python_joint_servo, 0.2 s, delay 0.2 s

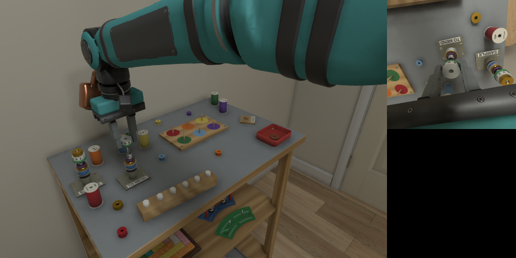R joints 0 4 98 0 77 0, 700 0 128, 0 0 -100, 0 100 0, 32. Camera 182 214 456, 66 -56 -50, -66 -75 -3
arm.servo_j([-0.002, 0.077, 1.711, -0.004, 1.352, 0.005])
arm.gripper.move(0.032)

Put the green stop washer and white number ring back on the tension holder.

arm.servo_j([-0.002, 0.075, 1.719, -0.002, 1.345, 0.004])
arm.gripper.move(0.026)
